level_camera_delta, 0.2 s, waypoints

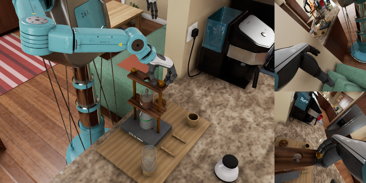R 83 607 748, -1 100 0, 97 1 25, 30, tips 16 25 124, 21 69 125, 4 70 125. L 81 694 1531, 0 100 0, -26 0 97, 96, tips 15 12 123, 21 -106 124, 4 -106 125. Base. Camera 938, -1 66 75, 100 1 0

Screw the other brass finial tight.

R500501499500460500500t500500500i500499500m500500500 L500500500 B500500500
